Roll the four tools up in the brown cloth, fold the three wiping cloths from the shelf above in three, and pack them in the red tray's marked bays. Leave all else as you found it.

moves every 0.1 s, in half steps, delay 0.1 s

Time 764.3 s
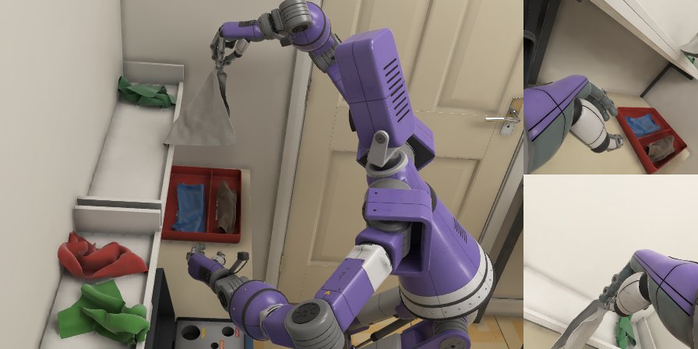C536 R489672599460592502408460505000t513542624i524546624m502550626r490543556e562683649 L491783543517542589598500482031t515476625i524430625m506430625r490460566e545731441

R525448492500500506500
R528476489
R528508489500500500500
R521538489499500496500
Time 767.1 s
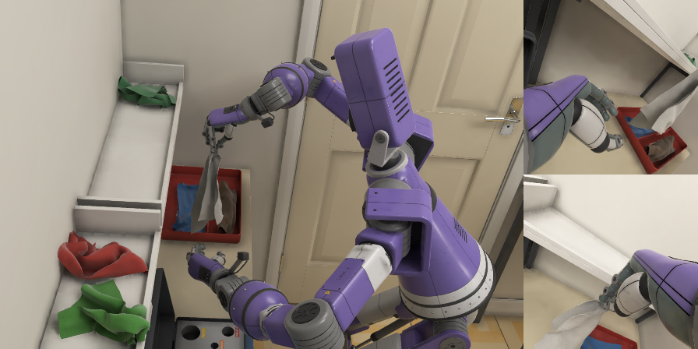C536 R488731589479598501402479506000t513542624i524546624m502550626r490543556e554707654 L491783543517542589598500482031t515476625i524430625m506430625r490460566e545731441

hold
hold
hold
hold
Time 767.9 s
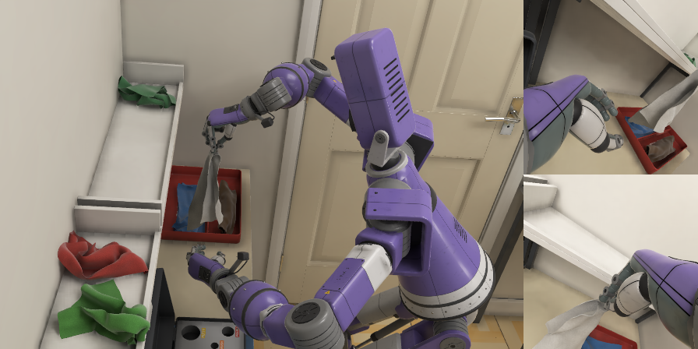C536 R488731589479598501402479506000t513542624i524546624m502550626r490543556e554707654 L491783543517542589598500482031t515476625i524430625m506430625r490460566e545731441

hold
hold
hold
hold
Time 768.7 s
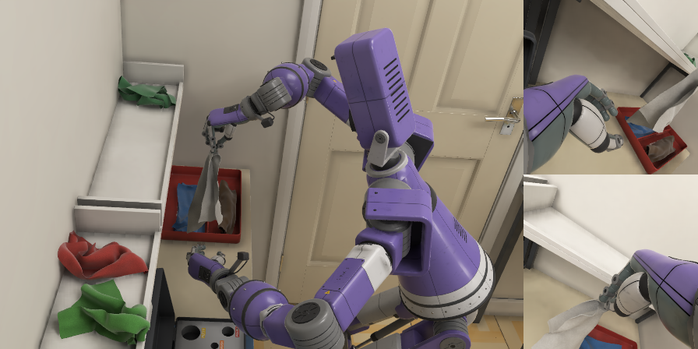C536 R488731589479598501402479506000t513542624i524546624m502550626r490543556e554707654 L491783543517542589598500482031t515476625i524430625m506430625r490460566e545731441

hold
hold
hold
hold
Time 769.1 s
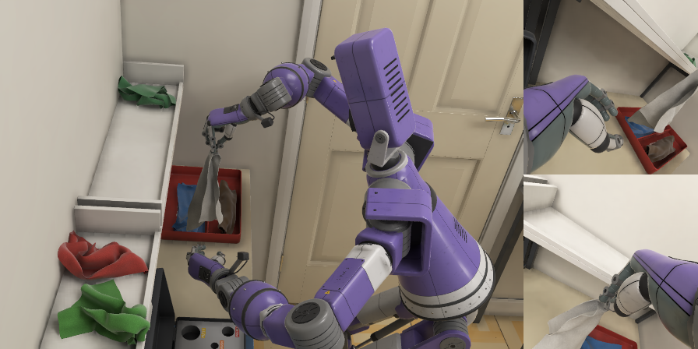C536 R488731589479598501402479506000t513542624i524546624m502550626r490543556e554707654 L491783543517542589598500482031t515476625i524430625m506430625r490460566e545731441

hold
hold
hold
hold
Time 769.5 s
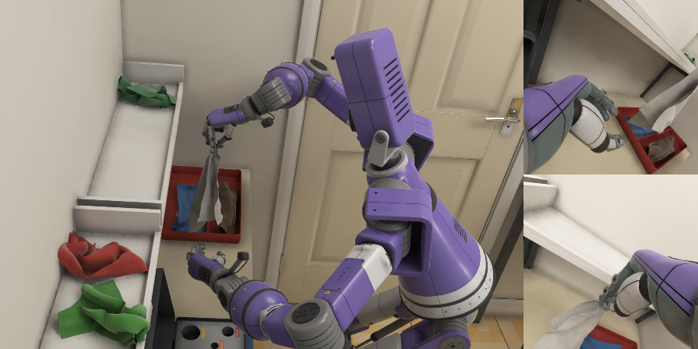C536 R488731589479598501402479506000t513542624i524546624m502550626r490543556e554707654 L491783543517542589598500482031t515476625i524430625m506430625r490460566e545731441

hold
Lt500499500m500501500
L500500506t500496499i500501500m500502499r500500499
L500500516502502500500t501492499i499503500m500504499r500500498
L501500527t500499500i500501500m500501500r500499500
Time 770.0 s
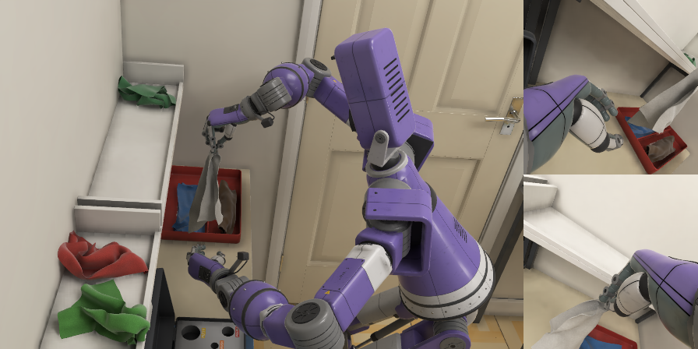C536 R488731589479598501402479506000t513542624i524546624m502550626r490543556e554707654 L491782543517542589598500482029t515475624i524431625m506431625r490460566e545731441

L500498533504502499500t500502500r500500501
L503500538504502499500r500500501
L499498543504502499500t500502500
L501500546504502499500
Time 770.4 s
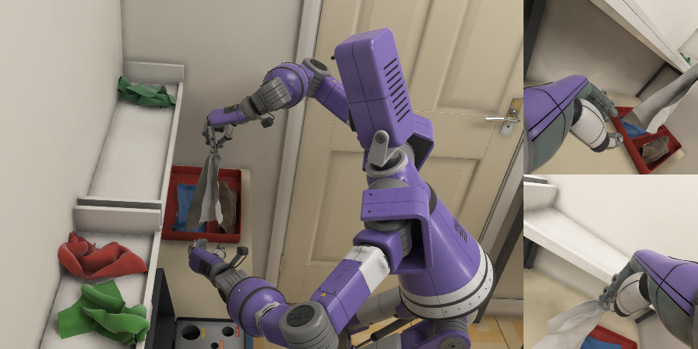C536 R488731589479598501402479506000t513542624i524546624m502550626r490543556e554707654 L491782550519540590598500480027t515474624i524432625m506432625r490460566e542736444

L501498546504502499500
L501500544504502499500
L501502546
L503502546502502500500
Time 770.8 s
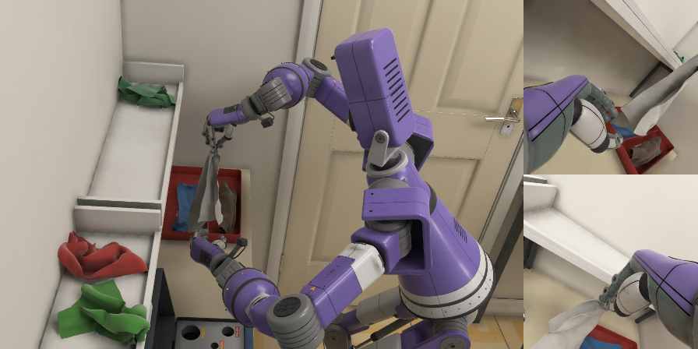C536 R488731589479598501402479506000t513542624i524546624m502550626r490543556e554707654 L492782559521536591598500478028t515475624i524432625m506432625r490460566e536736449

L503502546502502500500
L505504547502502499500
L505502547
L506504541
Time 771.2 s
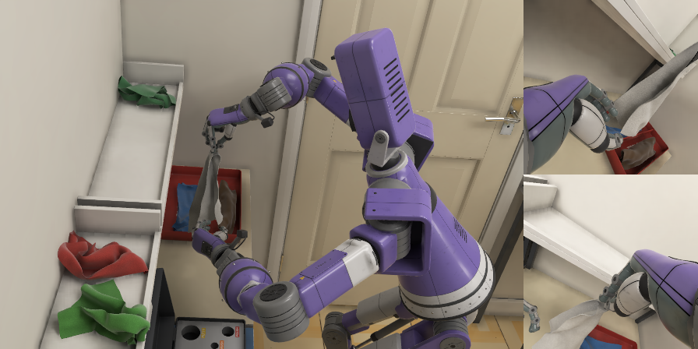C536 R488731589479598501402479506000t513542624i524546624m502550626r490543556e554707654 L492782569522535591597500476028t515475624i524432625m506432625r490460566e529735457

L506504534
L506504524
L504502517
hold
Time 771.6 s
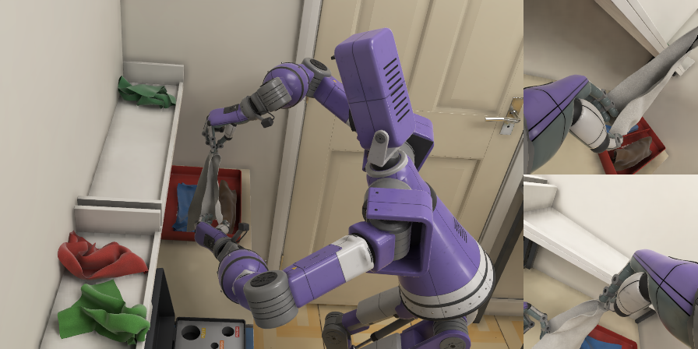C536 R488731589479598501402479506000t513542624i524546624m502550626r490543556e554707654 L494783576522535591597500476028t515475624i524432625m506432625r490460566e524734463

hold
L500500500
hold
hold
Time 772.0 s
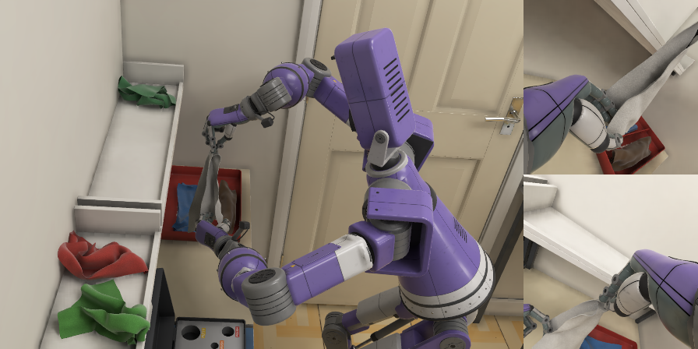C536 R488731589479598501402479506000t513542624i524546624m502550626r490543556e554707654 L494783577522535591597500476028t515475624i524432625m506432625r490460566e524734464

hold
Lt500497500i500503500m500503500
Lt500496500i500505500m500505500
Lt500496500m500505500
Lt500496500i500505500m500505500
Lt500497500i500505500m500505500
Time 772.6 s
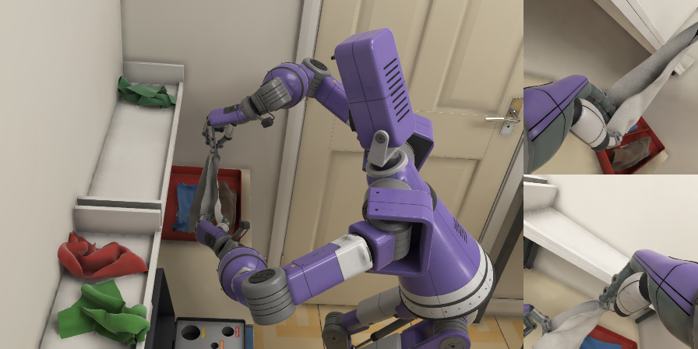C536 R488731589479598501402479506000t513542624i524546624m502550626r490543556e554707654 L494783577522535591597500476020t515471624i524436625m506436625r490460566e523734464

Lt500497500i500505500m500505500
Lt500497500i500505500m500505500
Lt500496500i500505500m500505500
Lt500496500i500505500m500505500
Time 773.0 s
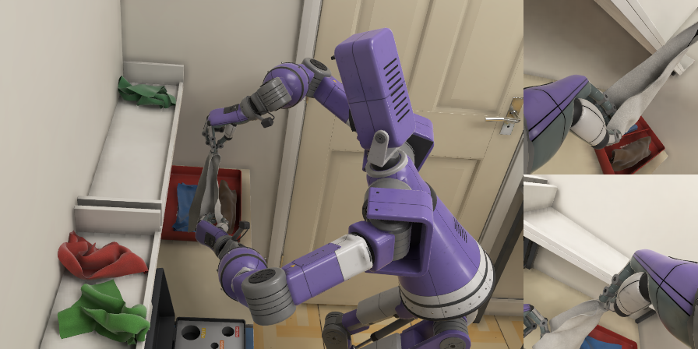C536 R488731589479598501402479506000t513542624i524546624m502550626r490543556e554707654 L494783577522535591597500476011t515468624i524441625m506442625r490460566e523734464

Lt500496500i500505500m500505500
Lt500496500i500505500m500505500
Lt500496500i500506500m500505500
Lt500496500i499506499m500506500
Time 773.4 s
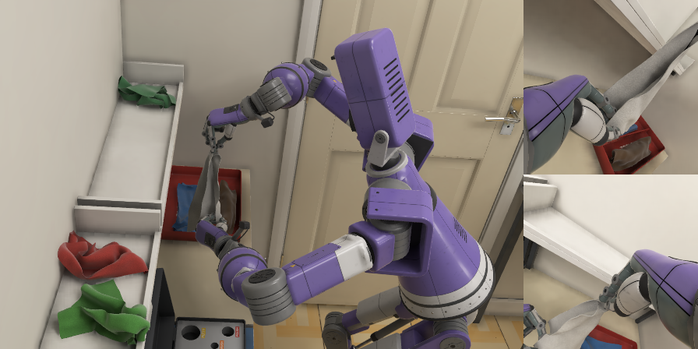C536 R488731589479598501402479506000t513542624i524546624m502550626r490543556e554707654 L494783577522535591597500476000t515463624i524447626m506448626r490460566e523734464

Lt500495500
Lt500494500
Lt500496499m500503498
Lt501489496i498506498m499507496r500500498
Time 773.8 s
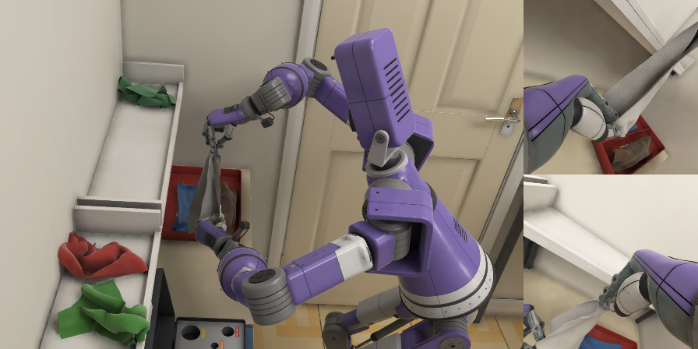C536 R488731589479598501402479506000t513542624i524546624m502550626r490543556e554707654 L494783577522535591597500476000t515462626i524451625m507451627r490460566e523734464

Lt501482493i497509496m498510494r500500497
Lt502479492i497510496m498511494r500500497
Lr500500497
Lr500500497
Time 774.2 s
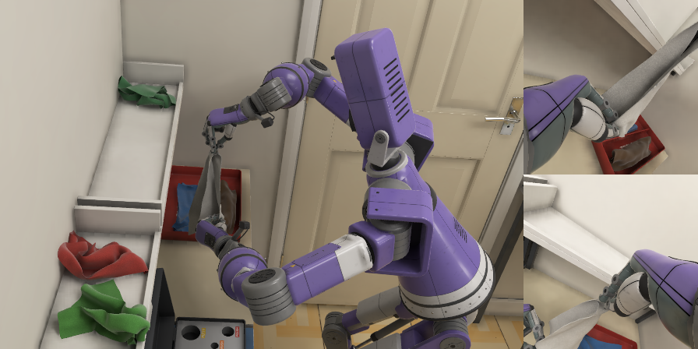C536 R488731589479598501402479506000t513542624i524546624m502550626r490543556e554707654 L494783577522535591597500476000t515461625i524452625m504453626r490460564e523734464

Lr500500497
Lr500500497
Lr500499497
hold
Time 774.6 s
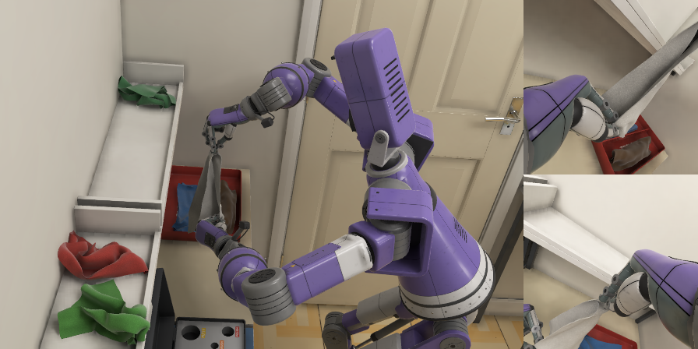C536 R488731589479598501402479506000t513542624i524546624m502550626r490543556e554707654 L494783577522535591597500476000t515461625i525453625m503454625r490460560e523734464

Lr500499498
Lr500499498
hold
Lr500499499
Lr500499499
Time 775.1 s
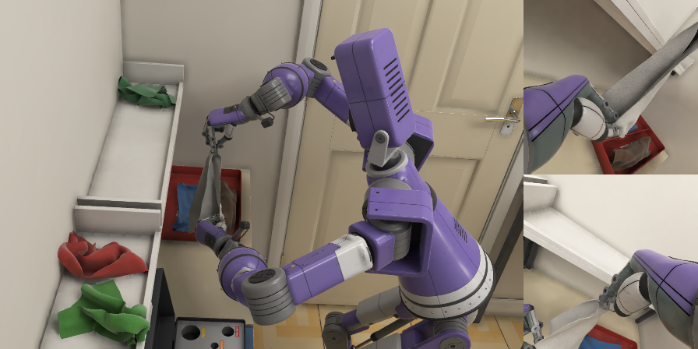C536 R488731589479598501402479506000t513542624i524546624m502550626r490543556e554707654 L494783577522535591597500476000t515461625i525453625m503454625r490458556e523734464

hold
hold
hold
hold
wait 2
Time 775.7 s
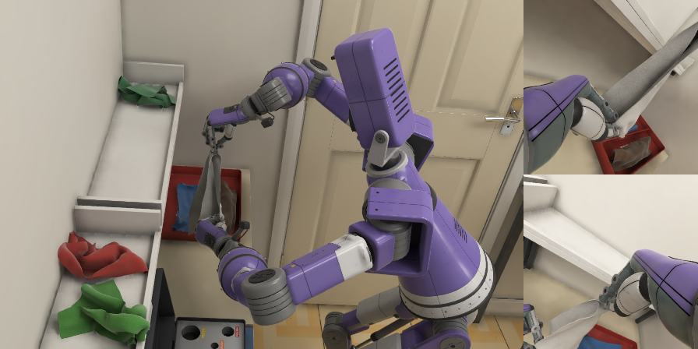C536 R488731589479598501402479506000t513542624i524546624m502550626r490543556e554707654 L494783577522535591597500476000t515461625i525453625m503454625r490457556e523734464

hold
hold
hold
hold
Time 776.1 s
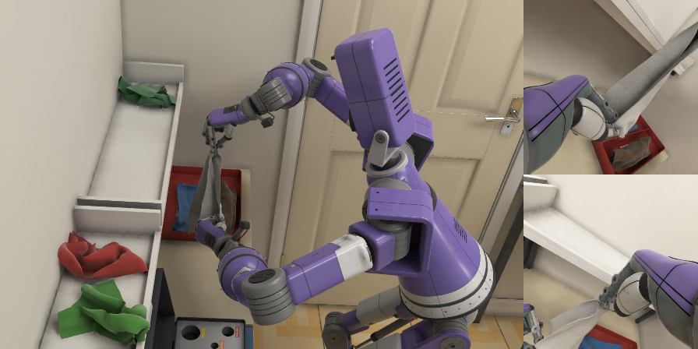C536 R488731589479598501402479506000t513542624i524546624m502550626r490543556e554707654 L494783577522535591597500476000t515461625i525453625m503454625r490457556e523734464

hold
hold
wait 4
Le494490507
Re502492500 Le491482510
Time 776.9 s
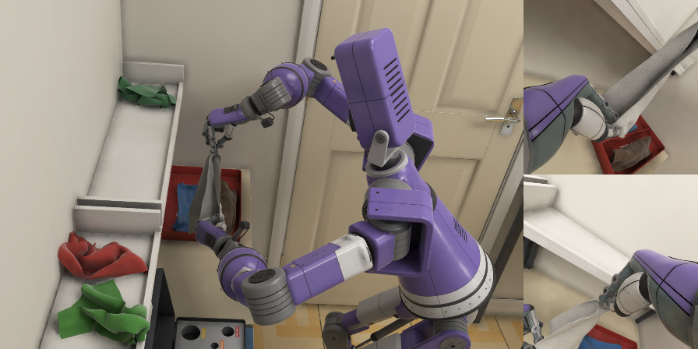C536 R488731589479598501402479506000t513542624i524546624m502550626r490543556e554707654 L494783577522535591597500476000t515461625i525453625m503454625r490457556e523734464

L500496500500502500500e492480508
R500500506498498500500 L499490496500504502500e501488496
R499502510 L498480491498506501500e505486489
R498500516496498499500 L495466488495508503500e508480484
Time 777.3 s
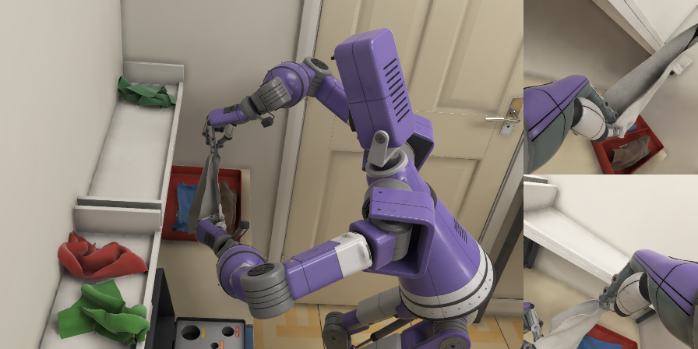C536 R488731590479598500402479505000t513542624i524546624m502550626r490543556e555706655 L494782576523535591597501475000t515461625i525453625m503454625r490457556e522731465

R499502520494498499500 L493460486493510502500
R500500525492498498500 L492452483493512502500
R500502525492496500500 L494448484493514502500
R498502524492496500500 L494450482493514502500
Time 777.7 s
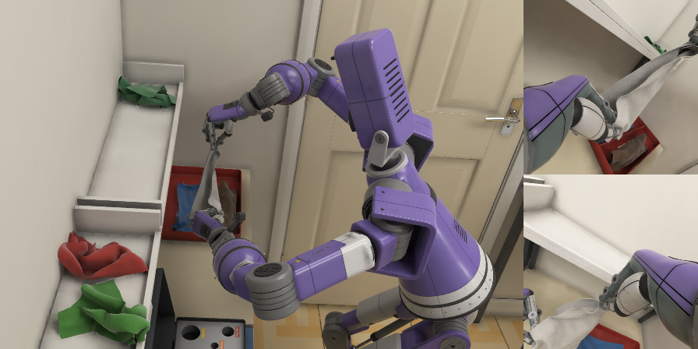C536 R488731594480598496402481504000t513542624i524546624m502550626r490543556e558708658 L493774573529539587595501468000t515461625i525453625m503454625r490457556e525726461

R498502524490496498500 L492448482491514504500
R498502524490498498500 L492450482491512504500
R497502526492498498500 L493448486491510504500
R498504524492496500500 L494450490486506505500
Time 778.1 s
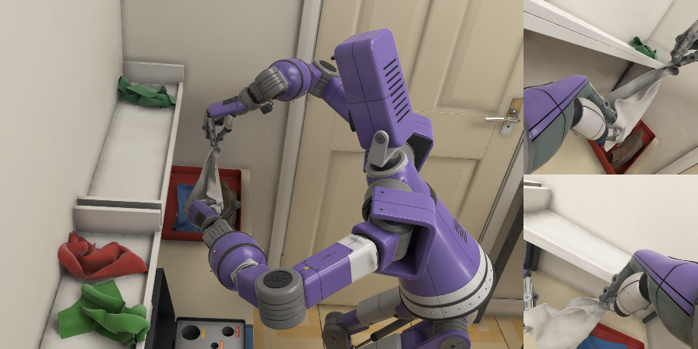C536 R487731599481598489402482503000t513542624i524546624m502550626r490543556e563711662 L492763569536545582591501459000t515461625i525453625m503454625r490457556e528726456

R498504524492496500500 L497456495483502508500e500438502
R498504524492496498500e514504512 L498464500481498510500e498424510
R499504520490496498500e519508513 L500470502481494510500e497422518
R499508520490496498500e519512513 L499472504479492509500e500432516
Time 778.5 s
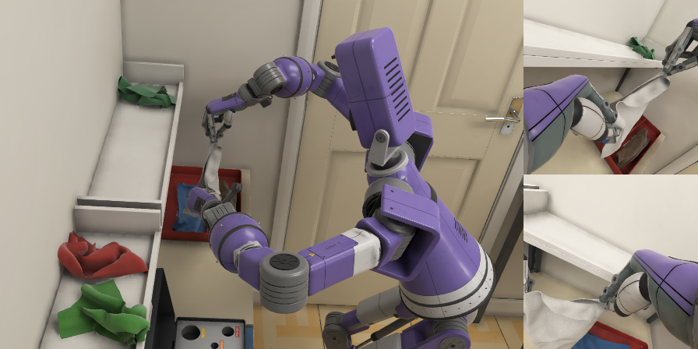C536 R487732603483597483401483501000t513542624i524546624m502550626r490543556e567713665 L491755568533557575591501459000t515461625i525453625m503454625r490457556e529715456

R499510518490496499500e517512515 L499474506479492509500e499462512
R498510514490496499500 L499472506481490510500
R497512512490496498500 L499474506481490510500
R499514512490496498500 L499474506479490509500
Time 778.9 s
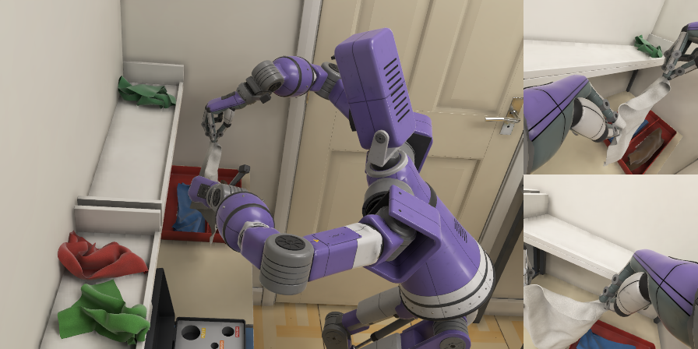C536 R487734606484596476401484500000t513542624i524546624m502550626r490543556e571715668 L490750569524569569594502465000t515461625i525453625m503454625r490457556e529705458

R499514510490496498500 L499474506479492511500
R499516510490496498500 L500474506479492511500
R498516508490496498500 L500474506481490510500
R499516506490496498500 L499474506481490510500
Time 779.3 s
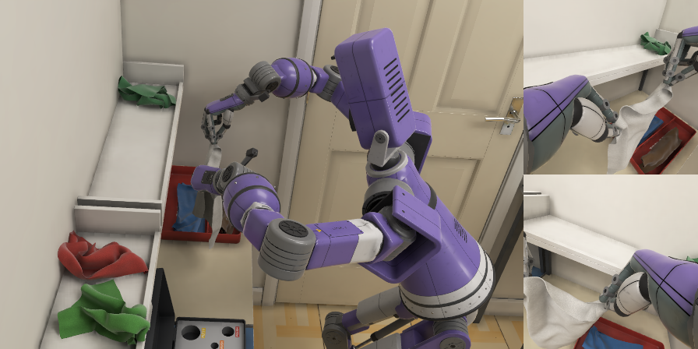C536 R487737608487594469401486498000t513542624i524546624m502550626r490543556e573718669 L490745570515579559595504470000t515461625i525453625m503454625r490457556e528699462

R499516506490496498500 L499476506479492509500
R499516506490496498500 L499476506479492511500e495472528
R499518506490496498500 L500474506479492511500e491484527
R499518506490496498500 L500476506479492509500e489490528
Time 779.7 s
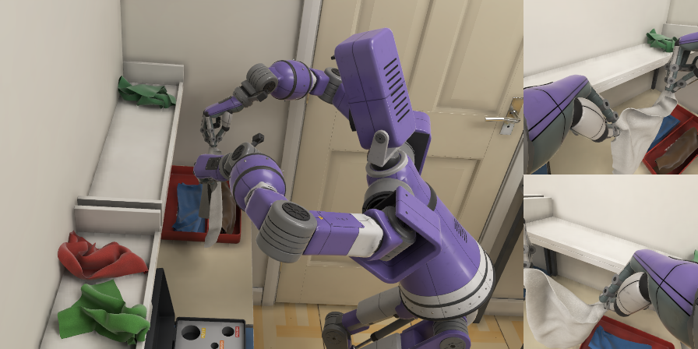C536 R487740609490592462401487496000t513542624i524546624m502550626r490543556e575720670 L489741570505588548597507476000t515461625i525453625m503454625r490457556e528692467

R499516506490496498500 L500476508479492509500e490484532
R499516506490496498500 L498476508481492510500e492482533
R498516508488496497500 L498474508481490512500e491482535
R498518508489496495500 L499476506479490511500e489488536
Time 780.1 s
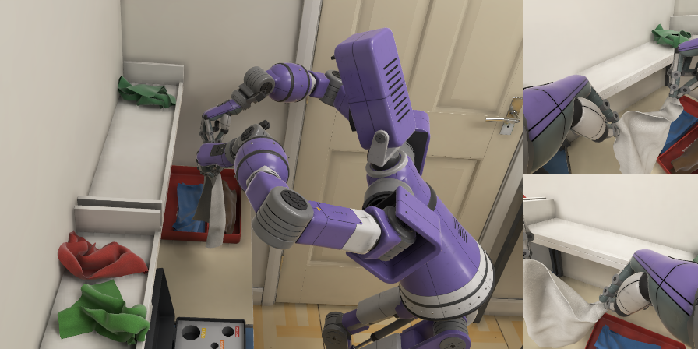C536 R486744610492589456401489494000t513542624i524546624m502550626r490543556e576723671 L488736571497594535597511480000t515461625i525453625m503454625r490457556e526689473

R499516506490496498500 L500476508479492511500e488492540
R499516506490496498500 L500478508479492509500e490490539
R499516506490496498500 L499478506479492509500e493484542
R499516506490496498500 L499476506479492509500e493486542
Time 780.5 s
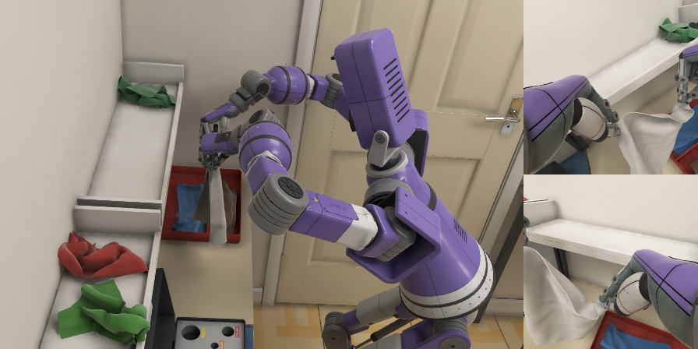C536 R486747611496586449401490492000t513542624i524546624m502550626r490543556e577725671 L488731572488597521598515484000t515461625i525452625m503454625r490457556e523687481

R499516504490496498500 L499478506481492510500e494490540
R499516504492496498500 L500482506483492508500
R499512504494498499500 L499486506486494507500
R500508502496498499500 L499488504490496506500e498494522
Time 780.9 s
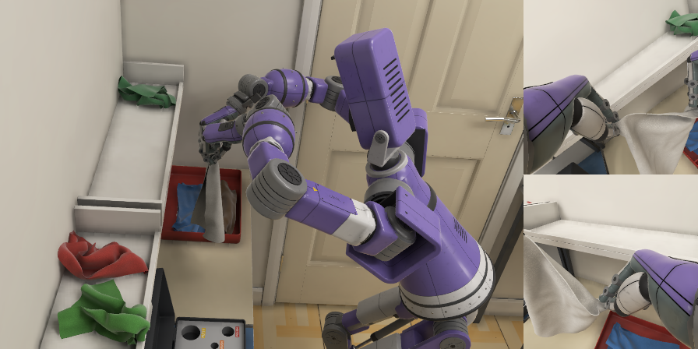C536 R486750612499583444401491489000t512542624i524546624m502550626r490543556e578727672 L487727573481598507597519487000t515461625i525452625m503455625r490457556e523684489

R500506502 L500492502493498504500e497500514
R500502500498500500500
hold
hold
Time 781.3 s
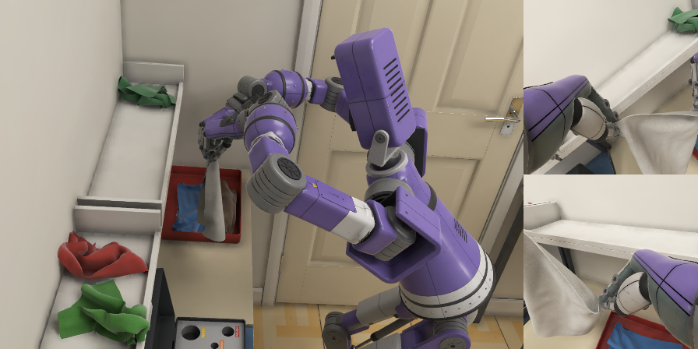C536 R486751612499582442401492489000t513542624i524546624m502550626r490543556e578728672 L487726573479598503597521488000t515461625i525452625m503455625r490457556e522684492

hold
hold
hold
hold
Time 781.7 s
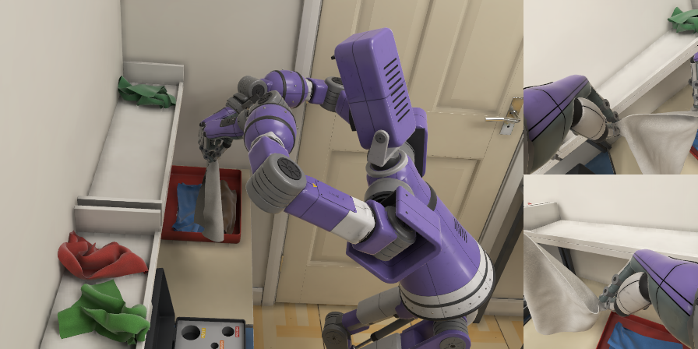C536 R486751612499582442401492489000t513542624i524546624m502550626r490543556e578728672 L487726573479598503597521488000t515461625i525452625m503455625r490457556e522684492

hold
hold
hold
hold
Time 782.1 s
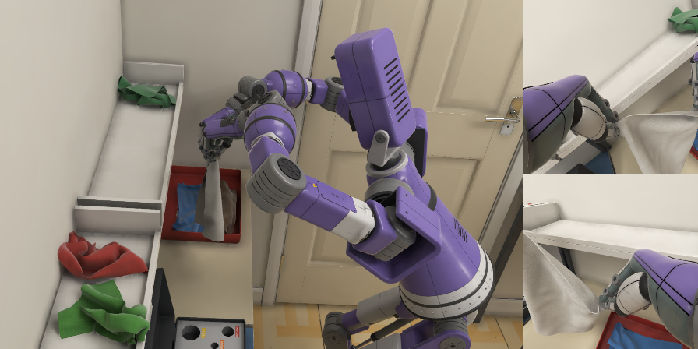C536 R486751612499582442401492489000t513542624i524546624m502550626r490543556e578728672 L487726573479598503597521488000t515461625i525452625m503455625r490457556e522684492

hold
hold
hold
hold
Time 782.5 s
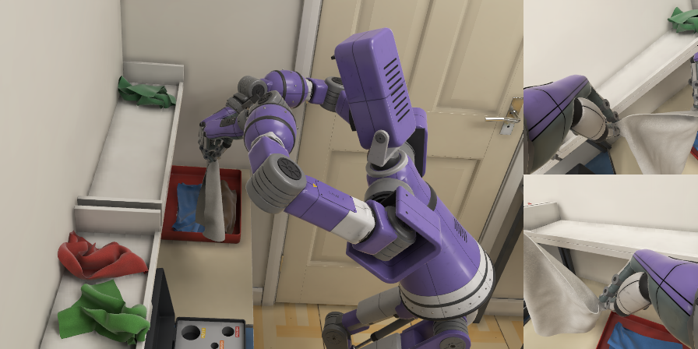C536 R486751612499582442401492489000t513542624i524546624m502550626r490543556e578728672 L487726573479598503597521488000t515461625i525452625m503455625r490457556e522684492

hold
hold
hold
hold
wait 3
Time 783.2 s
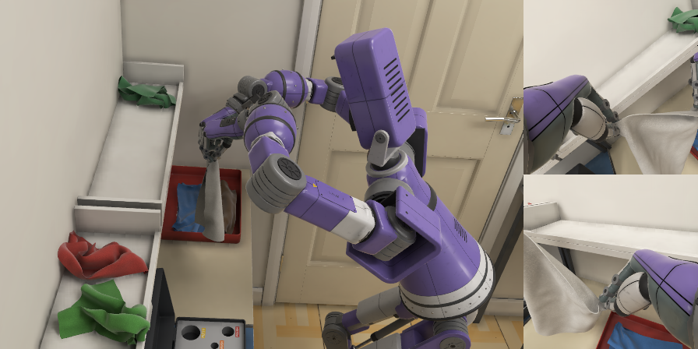C536 R486751612499582442401492489000t513542624i524546624m502550626r490543556e578728672 L487726573479598503597521488000t515461625i525452625m503455625r490457556e522684492

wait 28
Rt505517493i497494497m503491495r500500501
Rt503502498i499506501m503501498r500499505
Rt502486500i501518502m503515499r500498508
Rt502482501i500522501m502519500r500500507
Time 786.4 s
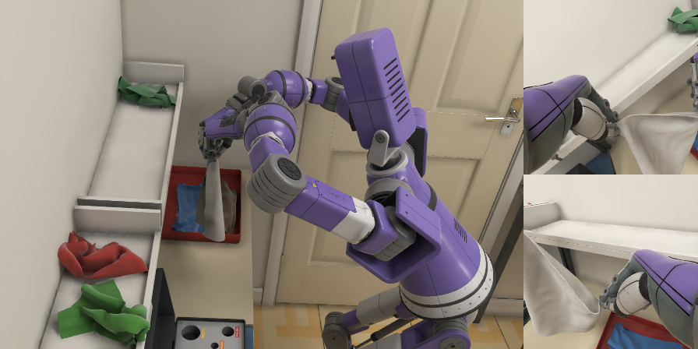C536 R486751612499582442401492489000t512542623i524548625m505553626r490542559e578728672 L487726573479598503597521488000t515461625i525452625m503455625r490457556e522684492

Rt502480501i500522498m502518499r500499505
Rt501490501i499513499m501510500r500499503
Rt500497500i499505500m500502500
Ri500499500
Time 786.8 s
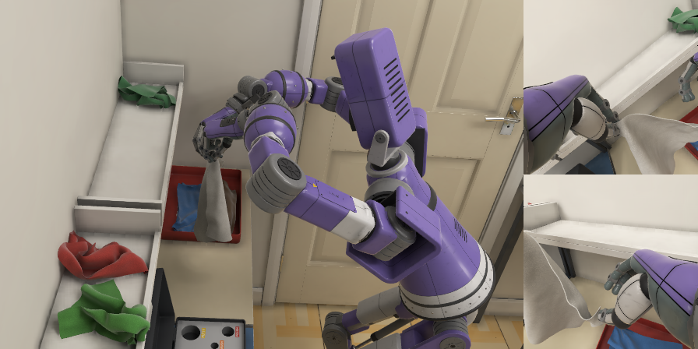C536 R486751612499582442401492489034t515523624i524571625m507572625r490540565e578728672 L487726573479598503597521488000t515461625i525452625m503455625r490457556e522684492

Ri500498500
hold
hold
hold
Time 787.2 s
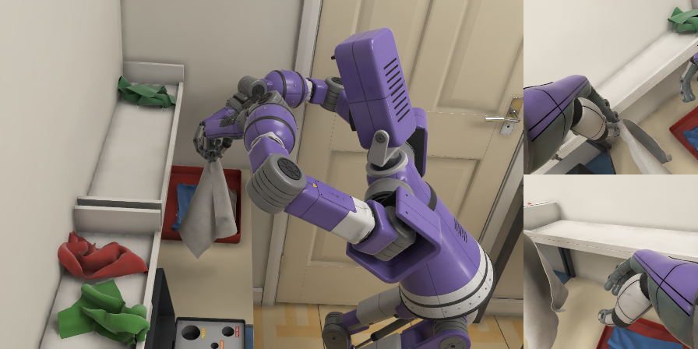C536 R486751612499582442401492489032t515523624i524570625m506570625r490540566e578728672 L487726573479598503597521488000t515461625i525452625m503455625r490457556e522684492

R500504502498498500500
R500508506496498499500
R499512512493498496500
R497518518491498496500
